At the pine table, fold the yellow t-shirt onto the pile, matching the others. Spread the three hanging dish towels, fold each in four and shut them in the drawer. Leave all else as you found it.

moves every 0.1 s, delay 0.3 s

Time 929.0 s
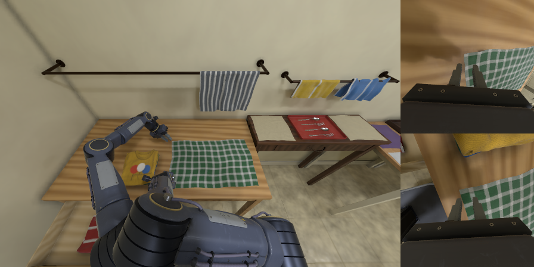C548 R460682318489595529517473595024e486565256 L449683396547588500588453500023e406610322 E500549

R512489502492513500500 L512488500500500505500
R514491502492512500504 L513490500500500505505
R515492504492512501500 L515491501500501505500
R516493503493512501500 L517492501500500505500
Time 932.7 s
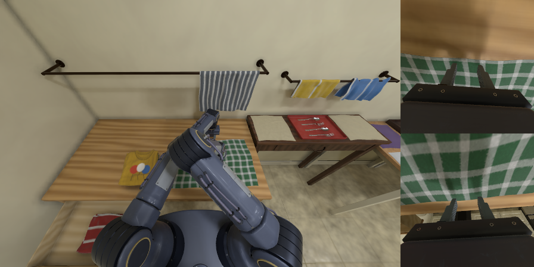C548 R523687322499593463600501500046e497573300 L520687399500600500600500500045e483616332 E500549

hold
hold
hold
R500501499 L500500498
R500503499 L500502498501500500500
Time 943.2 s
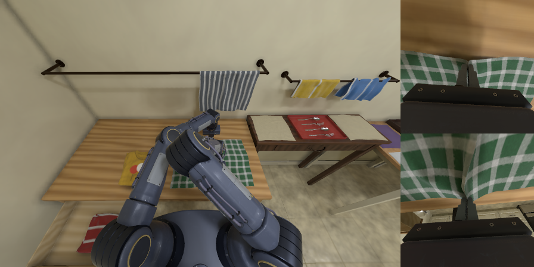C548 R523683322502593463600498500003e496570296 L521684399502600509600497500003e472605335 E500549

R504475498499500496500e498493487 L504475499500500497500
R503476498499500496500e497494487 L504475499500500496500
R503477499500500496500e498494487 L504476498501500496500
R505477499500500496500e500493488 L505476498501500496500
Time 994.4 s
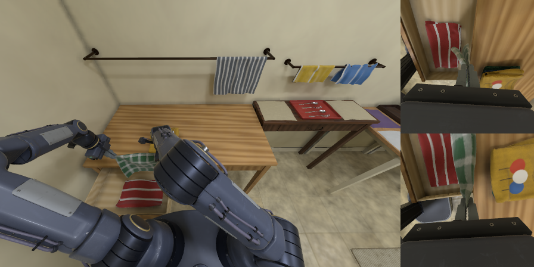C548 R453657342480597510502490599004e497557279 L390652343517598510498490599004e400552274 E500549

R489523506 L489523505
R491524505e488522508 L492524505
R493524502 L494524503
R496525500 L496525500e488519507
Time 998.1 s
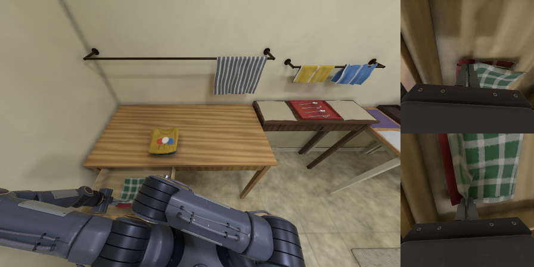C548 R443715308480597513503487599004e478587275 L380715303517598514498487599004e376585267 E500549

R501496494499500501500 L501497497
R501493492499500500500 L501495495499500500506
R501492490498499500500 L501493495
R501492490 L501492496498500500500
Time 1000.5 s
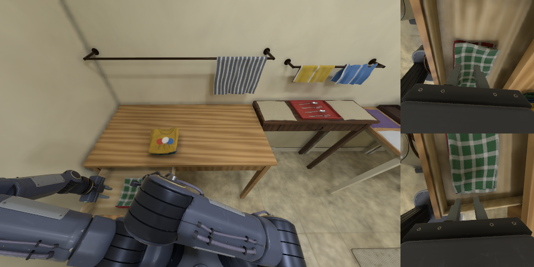C548 R445685308479597511502489599028e487565265 L383685308517598512498488599030e389561263 E500549

R512475513505501500500 L512475512505500499500
R513476513504501500500 L513476512505499500503
R516477513504501500500 L515476513505499500500
R517477514505501500503 L517476514505499500500
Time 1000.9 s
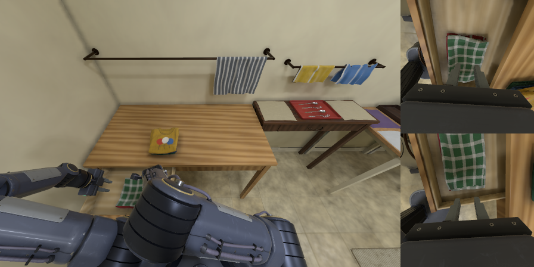C548 R449674313479596517504483599031e491559261 L386674313517597517497483599030e395554261 E500549

R518477513505501500500 L519478514505499500500
R520477514505501500500 L521477514505499500500
R522479514505501499500e511490493 L521478514504499500500
R522479514505501499500e511490493 L522479514504500500500
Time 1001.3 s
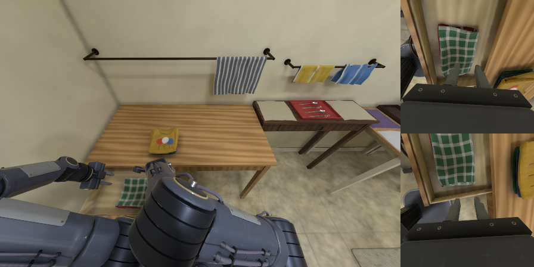C548 R453666318479595522505478598031e496553259 L391666318517596523496478597033e401548259 E500549

R521482512504501500500e511491496 L521482513504500500500
R519485511504501500500 L520484512504499500500
R516489509 L516488509503499500500
R511491506502500500500 L511492506502500500500
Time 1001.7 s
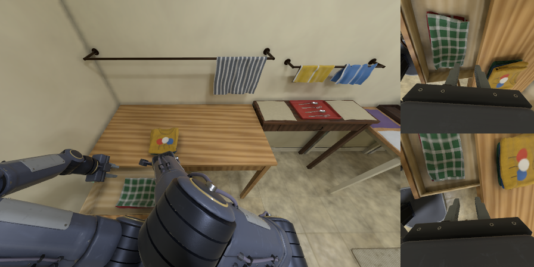C548 R462656325480593530506471595034e501548256 L400656325516594530495471596033e408543258 E500549

R506495503 L506496503
L503498500501500499500
R501500499
hold
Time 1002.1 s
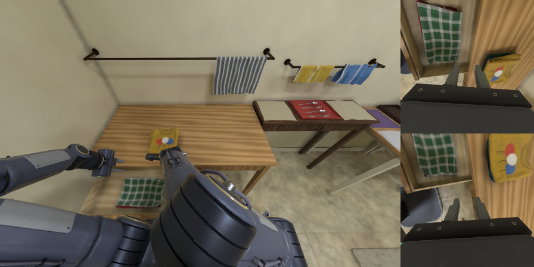C548 R468651329480592533507467594034e505545256 L405651329516593533494467594033e412540257 E500549

hold
B506497500
B517491500
B529484500
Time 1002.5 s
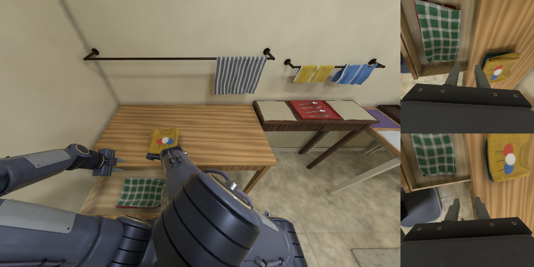C548 R469651330480592534507467594034e506545256 L407651330517592534494466594033e412540257 E500549

B540478500
B548474500
B554471500
B557469500
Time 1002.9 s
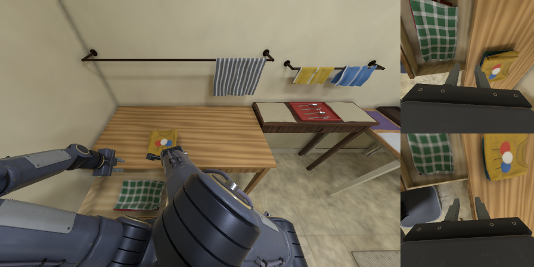C548 R470650330481592534507466594034e508545260 L407650330517592535494466594033e415540260 E500549

B558469500
B554471500
B550473500
B540478500
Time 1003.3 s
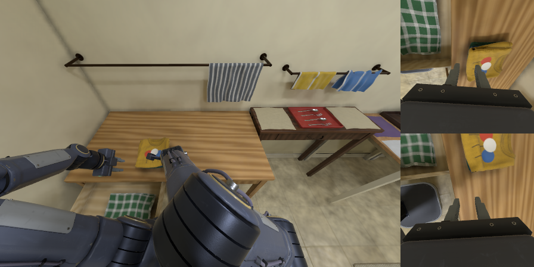C548 R469651330480592534507467594034e506545257 L407651330517592534494466594033e413540257 E500549

B531483500
B519490499
hold
hold
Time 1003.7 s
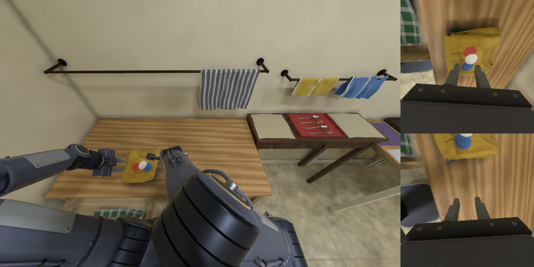C548 R469651329480592534507467594034e505545255 L406651329517593534494466594033e412540256 E500549

hold
hold
hold
hold
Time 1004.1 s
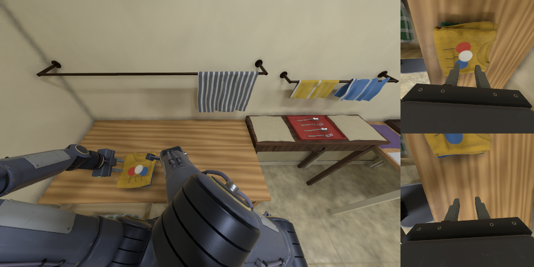C548 R469651329480592534507467594034e506545256 L406651329517592534494466594033e413540256 E500549

R501499499
hold
hold
R506499502499501501500 L503498502501501499500
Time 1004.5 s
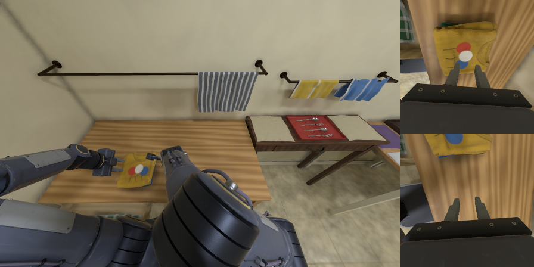C548 R469651330480592534507467594034e506545256 L406651330517592534494466594033e412540257 E500549

R512498506497503503500 L506497505502503498500
R518497510495505505500 L509497508503505498500
R523497512493506506500 L511496510504506497500
R526497514492507507500 L513495512504506496500
R527496516492508508500 L513495513505507496500
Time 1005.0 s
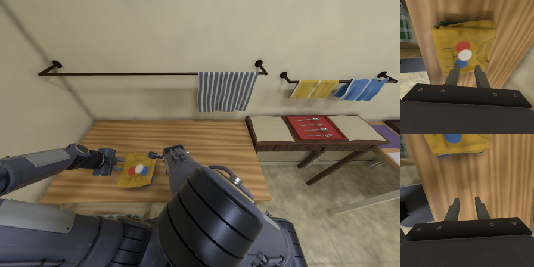C548 R471650331479592533509468594034e508544259 L407650331519592535495465594033e412541257 E500549

R528496517492508508500 L514495513505508496500
R529496516492508508500e525496526 L514495512505507495500
R529496516493507508500e525497523 L514494513505507495500
R528496516494507508500e528498522 L514495513506507495500
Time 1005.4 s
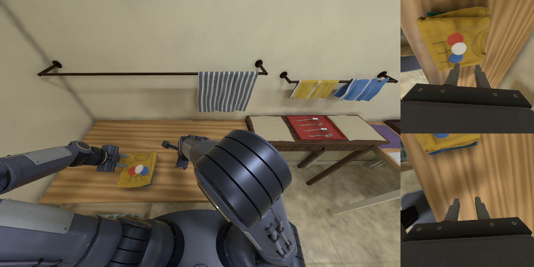C548 R481649337473593525521480596034e518539271 L412649336526589538502460592033e409543258 E500549

R528496517495507509500e530499522 L515495513506507495500
R529496517496507509500 L514495513506507495500
R528496517497507509500 L513494513506506496500
R528496516497507509500 L514495513506506496500
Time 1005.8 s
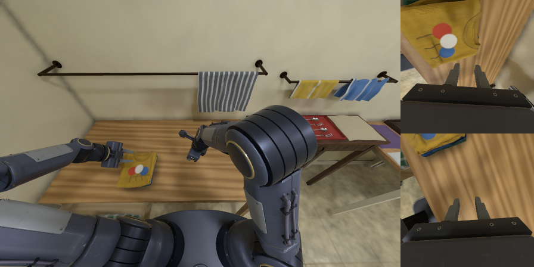C548 R492648344465592519532493594034e529538281 L417647341536584541508453588033e404546259 E500549

R528496516497506509500 L514495513506506495500
R527496517497506509500 L514495513506506495500
R527497518499506509500 L514495512506506495500
R528497517501506508500 L515495512506506495500
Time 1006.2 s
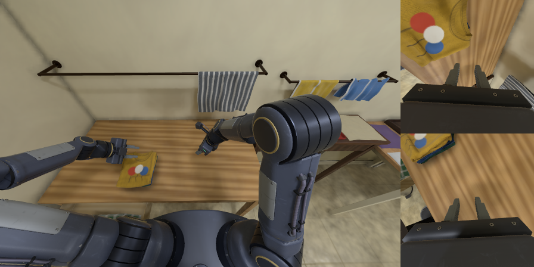C548 R503646351455588518542503591034e541538288 L422645347545578544513445583033e398550260 E500549

R528496517502505508500e520505510 L515495512507506495500
R528496517502505508500e518506511 L515495512507506495500
R527497517501505508500e518507512 L514495513507505495500
R527496518502505508500e518507511 L514495513507505495500
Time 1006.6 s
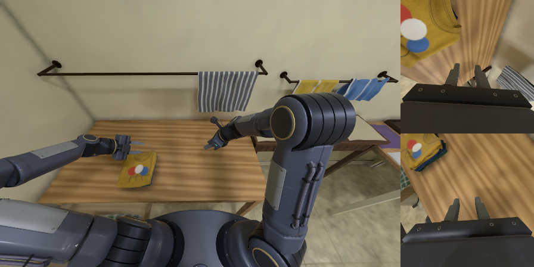C548 R514645358446582521549510587034e552540294 L428643352554570546516438577033e393556262 E500549

R527496518503505508500 L515495512507505495500
R527496518504505508500 L515495512507505495500
R526496518505504507500 L515495512507504495500
R526496519505504507500 L515496512507504495500
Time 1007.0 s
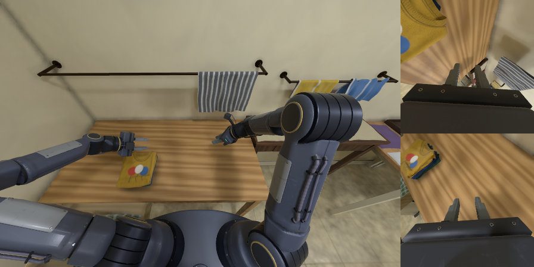C548 R525644366439575526553514583034e559542298 L433642358563561548517429569033e387563265 E500549

R526497519506504507500 L514496511507504495500
R527497519506504507500 L515496512507504495500
R525496518506504507500 L515495512507504495500e489527509
R526496519506504507500 L515495512508504495500e490528510
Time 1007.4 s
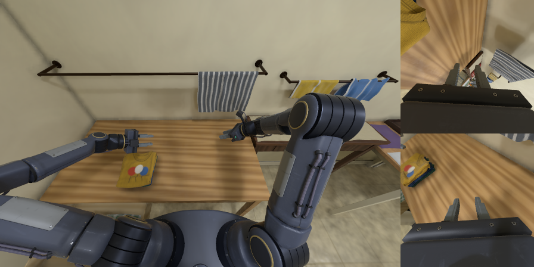C548 R535643374434566535557515581034e566546302 L439640363570552549516422561033e382572268 E500549

R525496520507504507500 L514496511508503495500
R525496520508504507500 L515496511508502495500
R525496519509504507500e513515512 L515496512507502495500
R526496519509504507500 L515495512507502495500
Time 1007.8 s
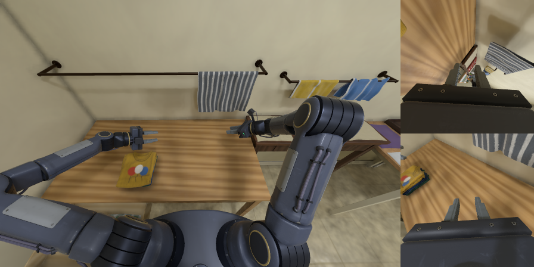C548 R546641383430556544560514579034e573550306 L445639369576542549513415551033e378582272 E500549

R525497520509505507500 L515495512508502495500
R525497520509505507500 L515496511508502496500
R524496520510505507500 L515496511507502496500
R524496520510505507500 L515495511507502496500
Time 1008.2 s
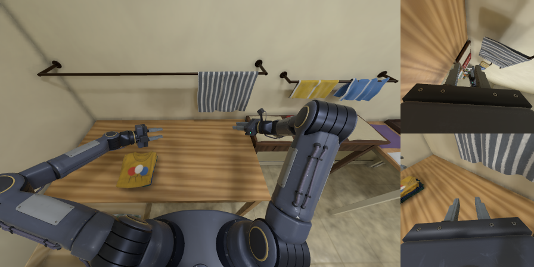C548 R556640391428544553563511577034e579557310 L451638374581531550509410542033e376592277 E500549

R524497519510505506500 L514496511507501496500
R523496518511506506500 L514496510508500496500
R523496519511506506500 L514496510508500496500
R522497518511506506500 L513497510507500497500
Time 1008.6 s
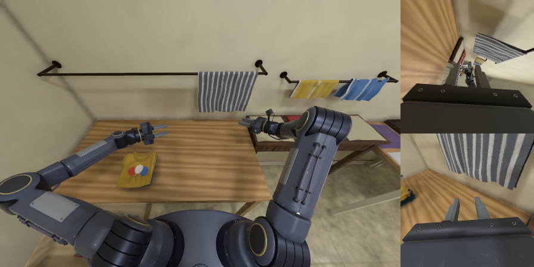C548 R566639400428529563567507573034e586565314 L457636379584521551504405532033e375602282 E500549

R520497517510505506500 L512497509506500497500
R518497514509505505500 L511497508506500497500
R514497511507504504500 L508497506504500498500
R509498507505503503500 L506498503503500499500
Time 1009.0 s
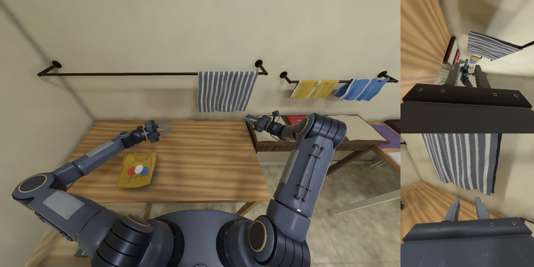C548 R575638408432512572573502569034e592574317 L462635384585511552499402522033e376612286 E500549

R504499503 L503498501502500499500
R502499500
hold
hold
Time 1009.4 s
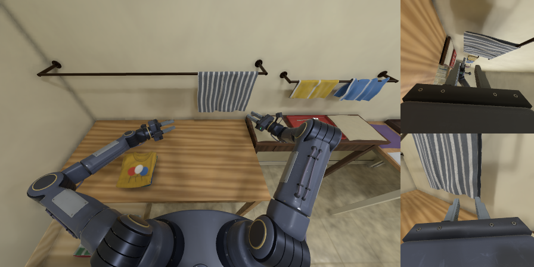C548 R581637413435502576576500565034e596581318 L466634387585506552497401516033e377617289 E500549

R499499501
R498500504
R497500507
R497501508
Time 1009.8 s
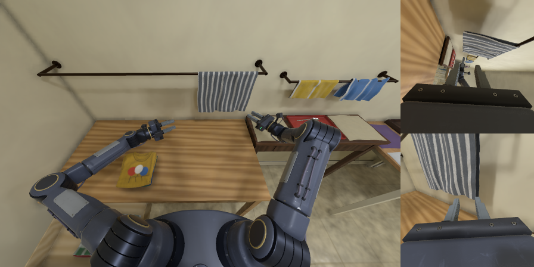C548 R582637414435500576576500565034e596581319 L466634387585504552496401515033e377619289 E500549

R496501509
R496500510
R495500510
R495500509
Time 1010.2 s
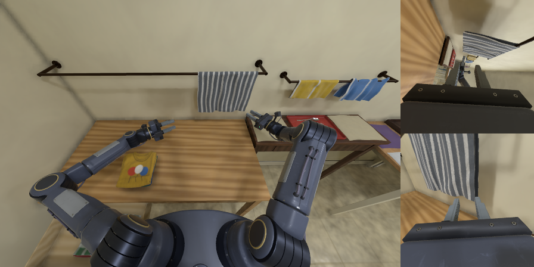C548 R580638417435500576576500565034e595583320 L466634387585504552496401515033e377619289 E500549

R494500509
R494499509
R493500509e492507507
R493499509
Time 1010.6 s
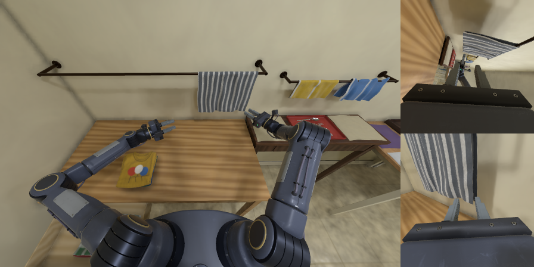C548 R578638421435500576576500565034e594586322 L466634387585504552496401515033e377619289 E500549

R492499508
R492499508
R492500507
R493499506
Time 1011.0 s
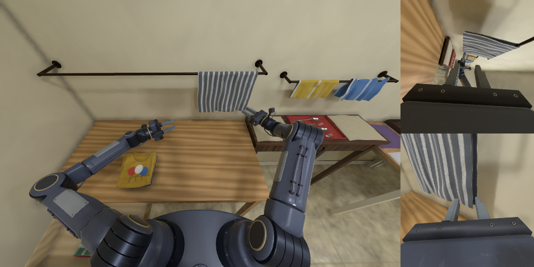C548 R576638425435500576576500565034e591588324 L466634387585504552496401515033e378618289 E500549

R495499504
R496499503
hold
hold
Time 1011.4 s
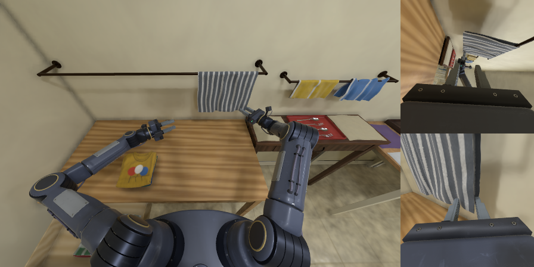C548 R573638428435500576576500565034e590589325 L466634387585504552496401515033e378618289 E500549

hold
hold
hold
hold
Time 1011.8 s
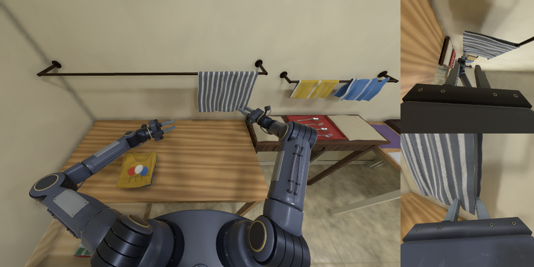C548 R572638429435500576576500565034e589590326 L466634387585504552496401515033e378618289 E500549

hold
R500499499500500500494
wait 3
R500499498500500500489
hold
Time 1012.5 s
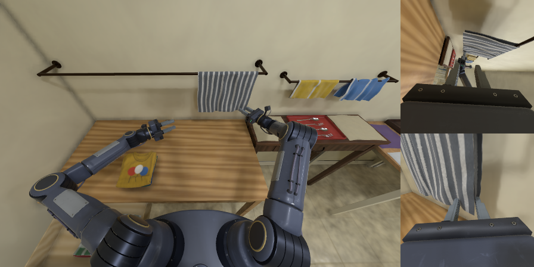C548 R572638429435500576576500565034e589590326 L466634387585504552496401515033e377618289 E500549

hold
R500499499500500500493
hold
R500499499501500500486
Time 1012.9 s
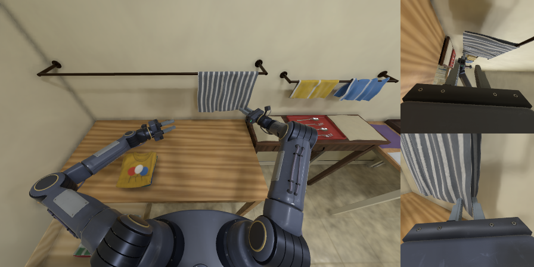C548 R572638429435500576576500565021e589589326 L466634387585504552496401515033e377618289 E500549

hold
hold
hold
hold
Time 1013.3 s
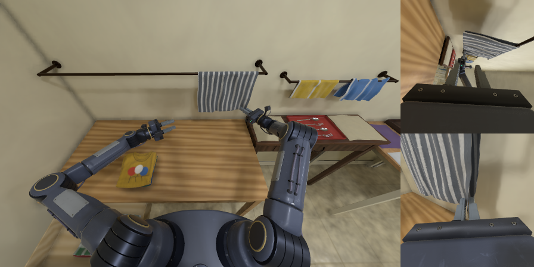C548 R571638429435501576576500565007e589590326 L466634387585504552496401515033e378618289 E500549

hold
hold
hold
hold
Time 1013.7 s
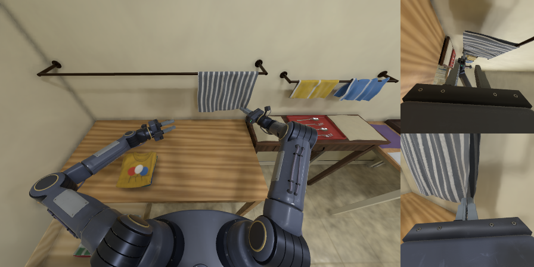C548 R571638429435500576576500565002e589590326 L466634387585504552496401515033e378618289 E500549

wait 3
R500499497499499500500
R501498494
R501497491499499501500
R501497489498499501500
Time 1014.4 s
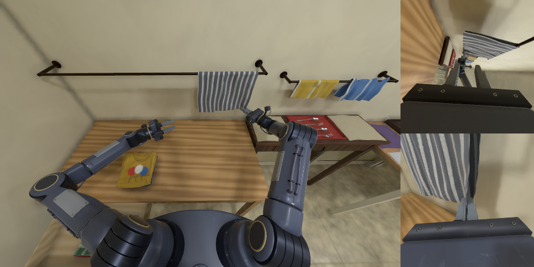C548 R571638429435500576576500565002e589590326 L466634387585504552496401515033e378618289 E500549

R501497487498498501500
R501496486498498500500
R501496486498498501500
R501496487498498501500
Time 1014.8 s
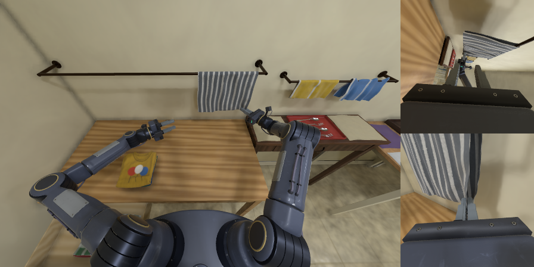C548 R572638427435501576576502565002e590587325 L466634387585504552496401515033e377618289 E500549

R501497486498498501500
R502496486498498500500
R501496486498497500500
R501496487498497501500
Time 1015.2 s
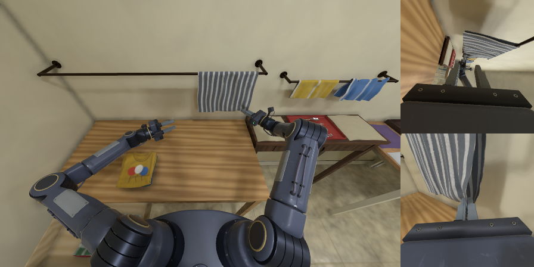C548 R572636422433502574574504567002e591583323 L466634387585504552496401515033e378619289 E500549

R501497488498498501500
R501497489
R501497491499499500500
R500498494
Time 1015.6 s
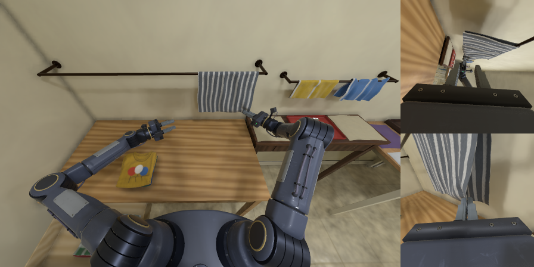C548 R573635416430504571572507570002e592580321 L466634387585504552496401515033e378619289 E500549

R500499496499499500500
hold
hold
hold
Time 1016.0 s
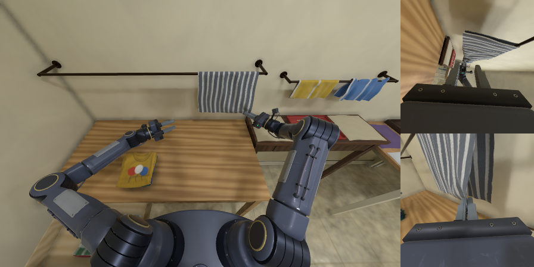C548 R573634413429505571571508570002e592577319 L466634387585504552496401515033e378618289 E500549

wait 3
R500497496499500501500
R500496493498500502500
R500494489497499502500
R500493487496499502500e497490496
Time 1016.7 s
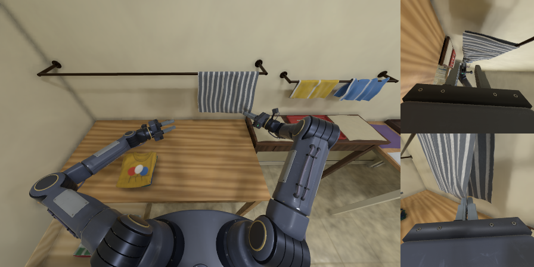C548 R573635413429506570570509570002e592577319 L466634387585504552496401515033e378618289 E500549

R500492485496499502500
R499492484495499503500
R499491483495499503500
R500491483495499503500
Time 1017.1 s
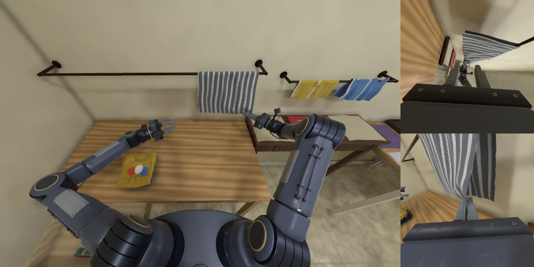C548 R573633409429507570570513570002e592574317 L466634387585504552496401515033e377618289 E500549

R500491483495499503500
R500491483495499503500
R499491483495498503500
R499492483495498503500
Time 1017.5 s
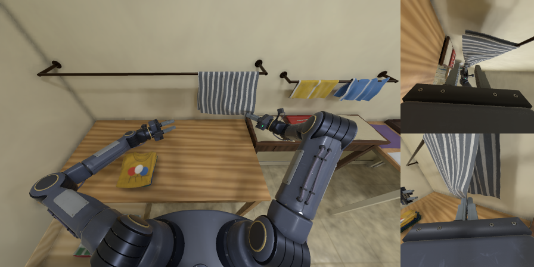C548 R573629402427509568568522570002e592568313 L466634387585504552496401515033e378619289 E500549

R500492483494499503500
R500491483494499503500
R499490483495499503500
R499491484495499503500
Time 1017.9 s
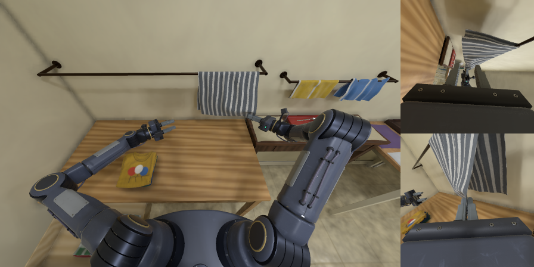C548 R573626395426511566566530569002e592563309 L466634387585504552496401515033e378619289 E500549

R500493485496499502500
R500494487496499502500
R500495489497499502500
R500496492498499501500
